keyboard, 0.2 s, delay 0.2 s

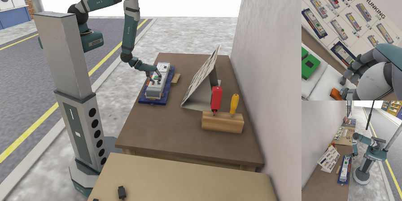R 13 594 1152, 32 94 -8, 92 -33 -23, 18, tips 14 33 123, 24 66 125, 6 66 125. Base. Camera 688, -2 54 84, 100 3 0

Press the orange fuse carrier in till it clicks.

> r38 z62 thumb 1 -5 -1
